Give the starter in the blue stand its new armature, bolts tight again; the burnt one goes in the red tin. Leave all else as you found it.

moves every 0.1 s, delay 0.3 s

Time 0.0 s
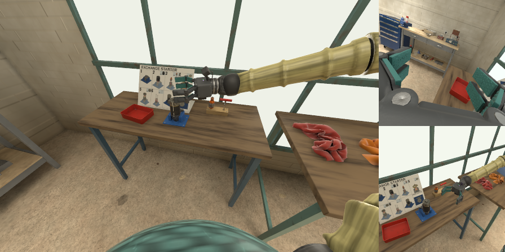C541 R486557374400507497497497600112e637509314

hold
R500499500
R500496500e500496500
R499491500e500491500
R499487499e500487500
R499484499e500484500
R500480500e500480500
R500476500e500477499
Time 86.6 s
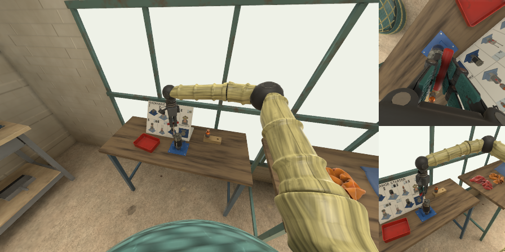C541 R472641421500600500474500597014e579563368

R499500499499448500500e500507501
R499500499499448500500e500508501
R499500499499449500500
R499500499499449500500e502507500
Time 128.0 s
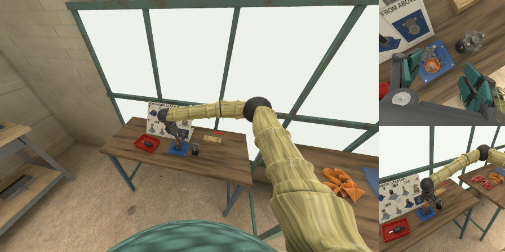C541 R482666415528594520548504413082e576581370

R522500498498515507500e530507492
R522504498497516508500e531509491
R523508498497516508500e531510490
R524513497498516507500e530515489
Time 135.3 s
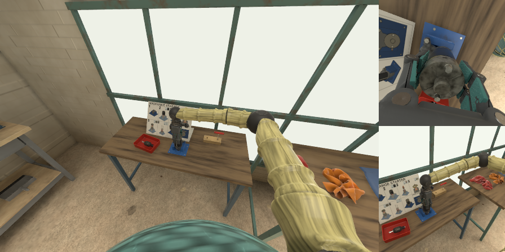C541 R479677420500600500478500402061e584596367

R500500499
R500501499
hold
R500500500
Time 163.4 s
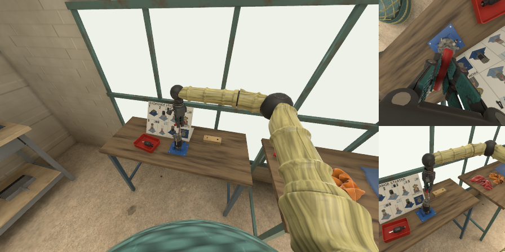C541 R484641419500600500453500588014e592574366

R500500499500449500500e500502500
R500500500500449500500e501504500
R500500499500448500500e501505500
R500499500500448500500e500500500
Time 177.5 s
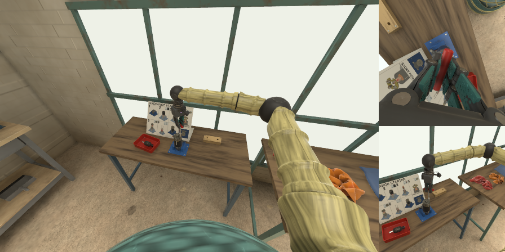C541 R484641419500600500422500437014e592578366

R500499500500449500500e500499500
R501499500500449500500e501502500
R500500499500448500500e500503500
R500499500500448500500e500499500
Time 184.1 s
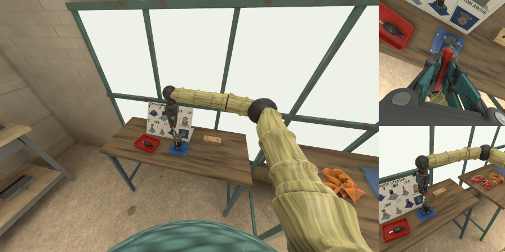C541 R473643421500600501600501491014e581581369

hold
R499501500499522500500e499502501
R499501500499544500500e498502501
R499501499500550500500
R499501499500550500500e499500501
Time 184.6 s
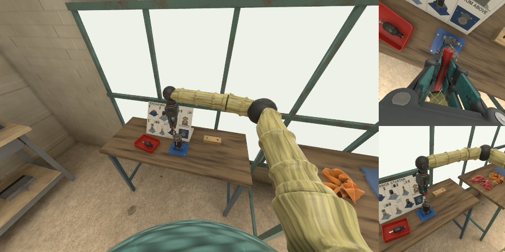C541 R473643421499600500599501487014e581582369

R499501499500550500500
R499501500499550500500e500502500
R499501500499550501500
R499501499500550500500e500501500
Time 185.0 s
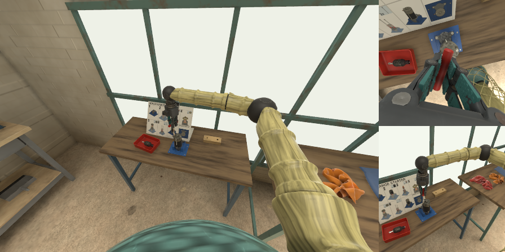C541 R472643421500600500564500423014e581581369

R498501499500550500500e500504500
R498501500500550501500
R499501500500550501500e501501500
R499501500500550501500
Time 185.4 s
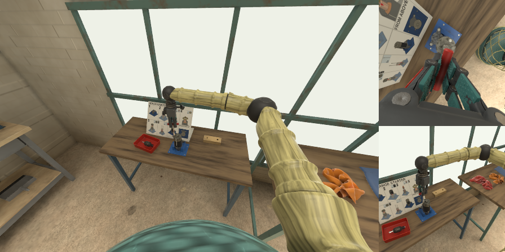C541 R472643421500600500493500400014e580580369

R499501500500550501500e501501500
R498501500500550500500e500503500
R498501501500550500500
R499501501500550501500e501501500
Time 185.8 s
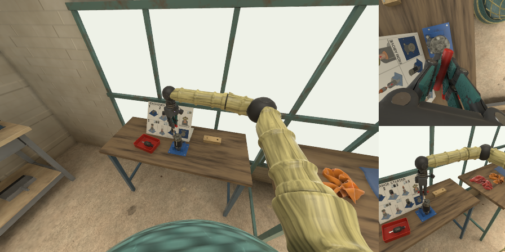C541 R472643421500600500427500432014e580580369

R499501500501550501500
R499501501501549501500e501500500
R499501501500550500500e500504500
R499501501500550500500
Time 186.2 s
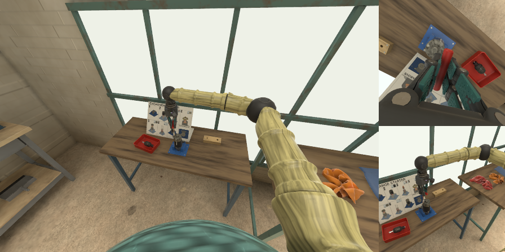C541 R472643421500600500400500501014e580581369

R499501501501550501500e501498500
R500501500501550501500e502502500
R500501500501550500500
R500501501500549500500e500499500
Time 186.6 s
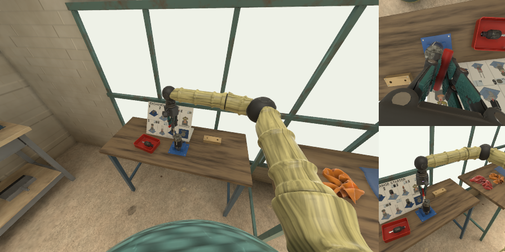C541 R472643422500600499427501569014e580580369

R500500501500547500500e500501500
R500497500500529500500
R500493500500505500500
R499492500501484500500e500497500
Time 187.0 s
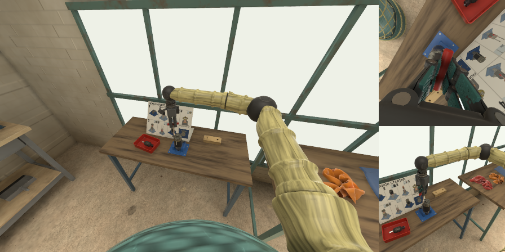C541 R472642422500600500493500600014e580579369

R499495500501469500500e500500500
R500499500500459500500e500501500
R500500500500452500500e501503500
R499500499500449500500
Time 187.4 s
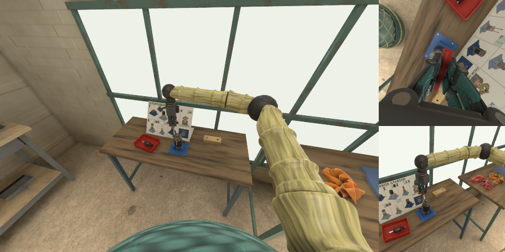C541 R472640422500600500493500600014e580578369

R499499499500449500500e500501500
R499500499500449500500
R500499500500448500500e500501500
R500499500500448500500e500502500
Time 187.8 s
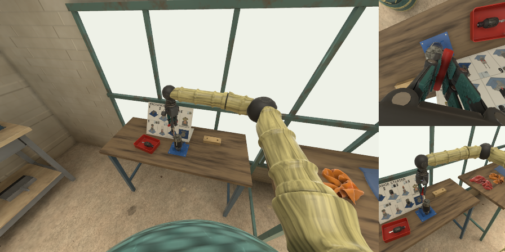C541 R472642422500600500429500570014e580580369

R500500499500448500500e500502500
R499498499500449500500e500501500
R500500499500449500500e500501500
R500500500500449500500e500500500
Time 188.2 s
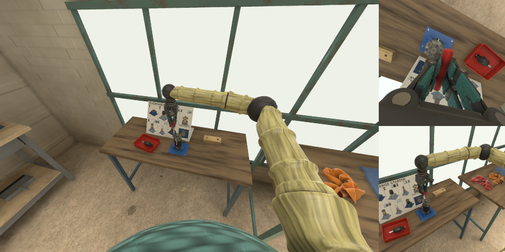C541 R472640421500600500400500500014e580579369

R500501499500449500500e500502500
R500498500500448500500e500501500
R500501499500448500500
R500499499501448500500e501501500
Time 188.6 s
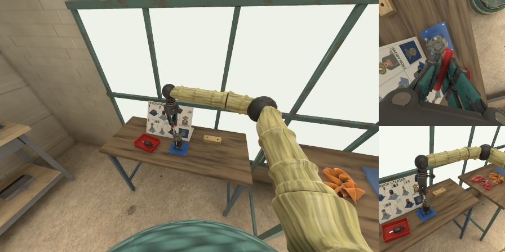C541 R472640421500600500429499430014e580580369

R500499499501448500500
R501500500500449500500e501502500
R500499500500448500500
R500500500500448500500e501503500
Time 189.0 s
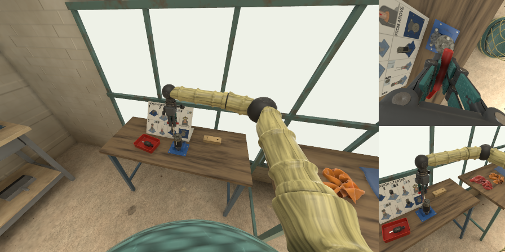C541 R472641421500600500499500400014e581580369

R500500500500448500500
R500501500500449500500e500501500
R500499500500449500500e500501500
R500500500500448500500e500502500
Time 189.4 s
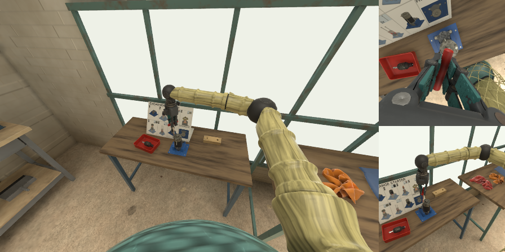C541 R472641421500600500570500428014e581581369

R500499501500448500500e500501500
R500500500500449500500e500501500
R499500500500451500500e500502500
R499501500500468500500
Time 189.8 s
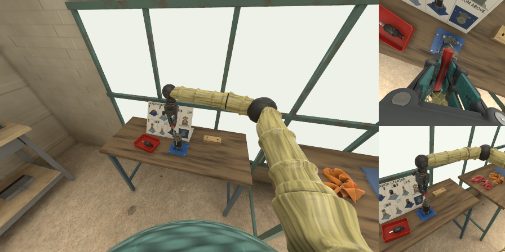C541 R473641421500600500600500497014e581580369

R500503500500488500500
R500504500
R500506499
hold
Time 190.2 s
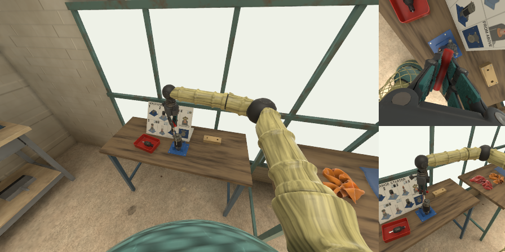C541 R472641422500600500585500552014e581581369

hold
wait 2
R500501500500520500500e500501500
R500501499500541500500e501500500
R499501499500549500500e501500500
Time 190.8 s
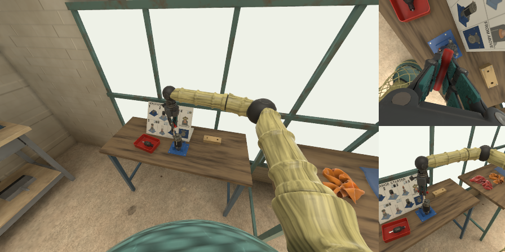C541 R473643422500600500585500552014e581582369

R499501499500550500500e501502501
R499501499500551500500
R499501499500551501500
R499501499500550501500
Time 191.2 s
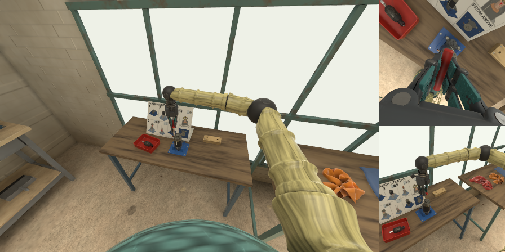C541 R473642421500600500600500507014e581581369

R499501500500549500500e501507500
R499501500499550500500e500511500
R499501500499551501500e501505500
R499501500500550501500e501501501
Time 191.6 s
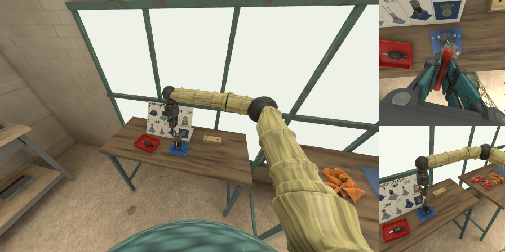C541 R472643421500600501577500436014e581579369

R499501499500550501500e501502500
R498501500500549501500e501501500
R498501500500549500500e500501501
R498501500500550501500e500501501
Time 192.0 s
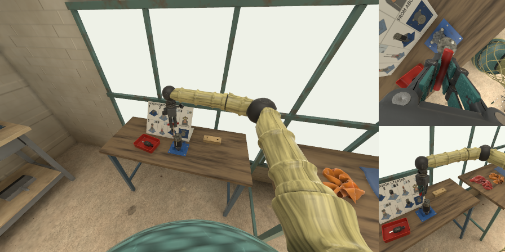C541 R472643421500600500512500401014e580581369

R499501500500550501500e502502500
R499501500501550501500e502501500
R499501500500550501500e501502500
R499501501500550501500e500501501
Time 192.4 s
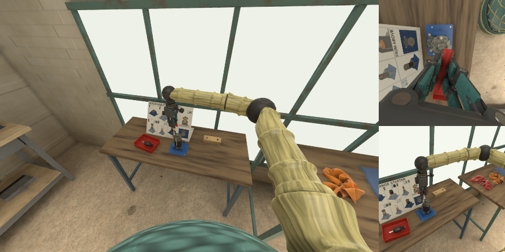C541 R472643421500600500441500419014e580581369

R498501501500550500500e500501500
R499501501501550500500e501501500
R499501501501550500500e501501500
R499501501500550501500e501501500
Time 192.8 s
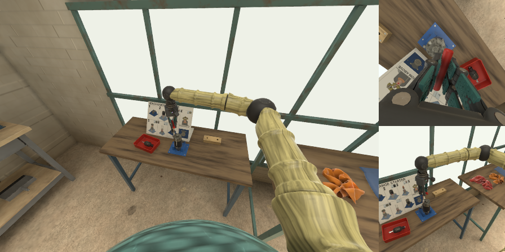C541 R472643421500600499402500481014e580581369

R499501501501550501500e501500500
R500501500501550500500e502501500
R500501500501550500500
R500501501500550501500e502501500
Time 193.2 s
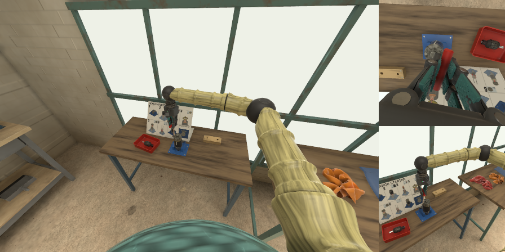C541 R472643422500600499416501554014e580581369

R500501501500550501500e501503500
R500499500500539500500
R500495500500517500500
R499492500500494500500e500499500
